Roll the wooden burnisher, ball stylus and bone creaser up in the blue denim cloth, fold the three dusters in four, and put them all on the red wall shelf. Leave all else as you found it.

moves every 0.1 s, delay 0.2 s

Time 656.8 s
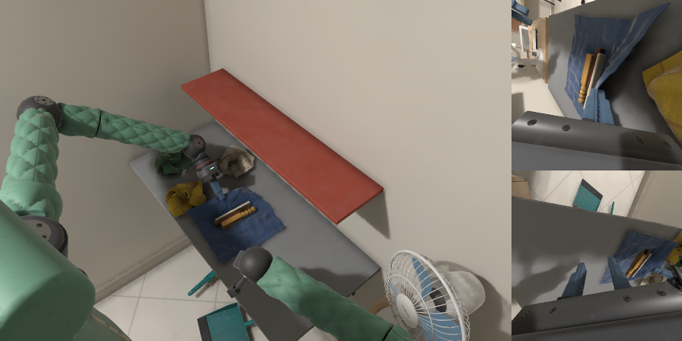C546 R495765400495589544412476540040e584690288 L465779483547564440459576550002e338678475

R501498493
R500499497
hold
hold
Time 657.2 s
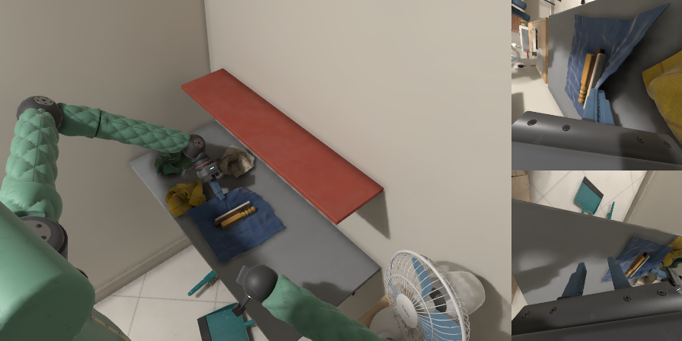C546 R497764392495588548410475535040e586690278 L465779483547564440459576550002e338679475

L500497498501500500500
L500496497502500501500
L502494496505500504500
L503492495508500506500
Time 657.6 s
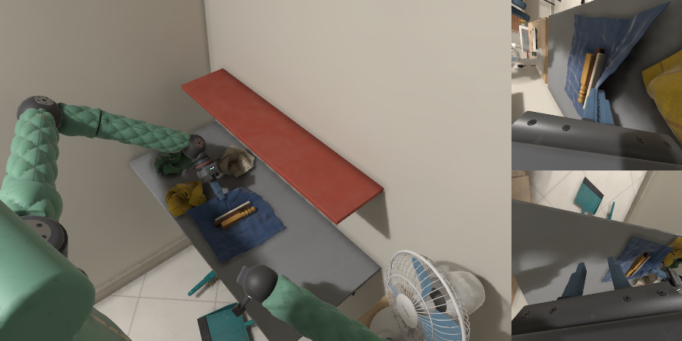C546 R497765392495588548410475535040e586690278 L465779483547565440459576550002e338678475

L504491493511500508500
L503491492511500508500
L504490493512500509500
L504489494512500509500
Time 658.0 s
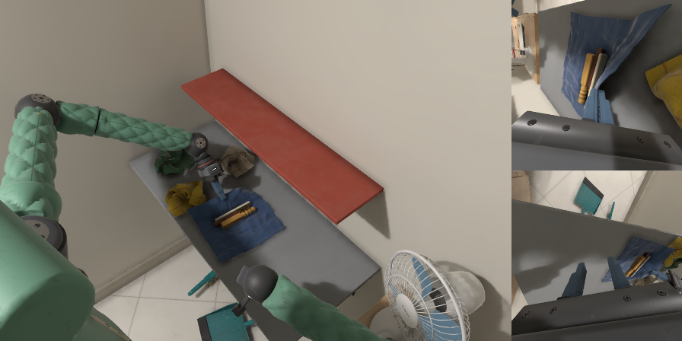C546 R497765392495588548410475535040e586690278 L466777482542574447454567558002e337676475

L504490493512500509500
L504493492512500509500
R499499499501500500500 L505495492512501509500e519496507
L505496492512501509500e520496507
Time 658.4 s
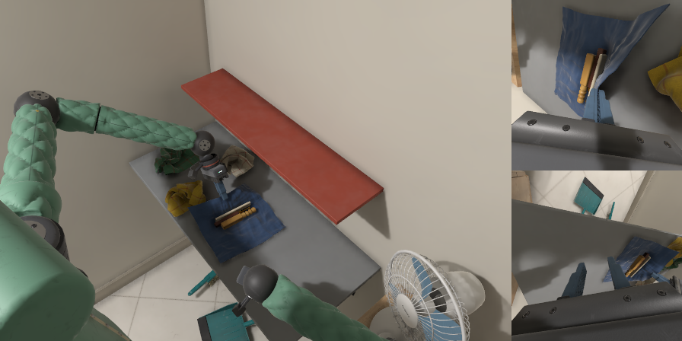C546 R497765392495588548410475535040e586690278 L468774479532586461446550567002e338674476

L505496492512500509500e521498507
L505497491512500510500e525499508
L505497492512500509500e526498508
L505496492512500509500e528498508
